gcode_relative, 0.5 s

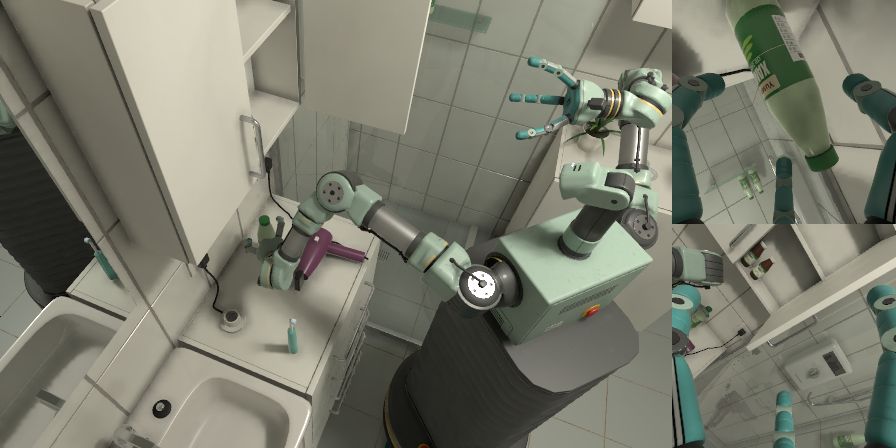R 294 11 1518, 52 85 -7, 79 -45 40, 142, tips 0 -82 147, 71 41 147, -71 41 147. L 530 529 973, 83 -17 -53, 19 98 0, 109, tips 0 63 147, 54 -31 147, -55 -31 146. Camera -287 705 2144, 54 -26 -80, -39 -92 3

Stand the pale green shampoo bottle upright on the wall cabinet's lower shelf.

T1 G91 G1 X-0.3 Y-0.5 Z0.1
T2 G91 G1 X53.5 Y-7.5 Z-34.0 A-0.2 B-1.7 C0.3 S83.3
T2 M100 (thumb) 0.0 -12.7 0.5
T2 M100 (index) -12.9 6.6 0.8
T2 M100 (middle) 12.5 7.4 0.8
